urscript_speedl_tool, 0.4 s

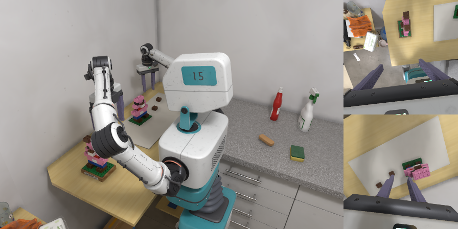R -150 805 1533, 0 100 -1, -88 -1 -48, 48. L -244 625 873, 0 100 0, 46 0 89, 128. Base. Camera 1004, 0 55 84, 100 0 0

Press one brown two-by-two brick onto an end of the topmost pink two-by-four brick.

speedl(in_tool([-0.082, -0.104, 0.181, 0.01, 0.00, 1.64]), a=5) # right
rq_move(159) # right
speedl(in_tool([0.000, 0.000, 0.000, 0.00, 0.00, 0.00]), a=5) # left
rq_move(0) # left
set_base([0.000, 0.000, 0.000])
